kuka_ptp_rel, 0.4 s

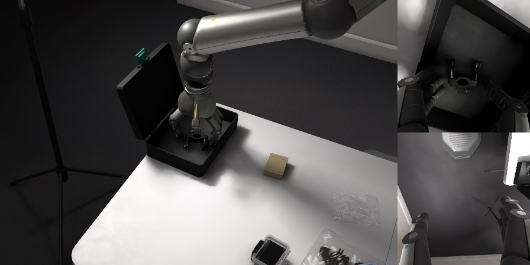R joints 129 1 -120 80 -68 43 77, 560 8 457, 0 0 -100, 0 100 0, 126, tips 0 -75 145, 23 74 147, 0 74 147, -23 74 147. L joints 48 51 -63 52 -68 -14 -78, 519 507 27, -1 -1 -100, 94 35 -1, 68, tips 0 43 145, 23 -42 147, 0 -43 147, -23 -41 147. Torso joints 823. Camera 121 1362 943, 30 -65 -69, -90 -44 3

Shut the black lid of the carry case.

L: PTP_REL {A1 0.19, A2 0.93, A3 0.37, A4 1.76, A5 -0.96, A6 -0.25, A7 0.99}
L: GRIP(67.9)
L: SET_middle({middle_x 0.0, middle_y 0.6, middle_z -1.0})
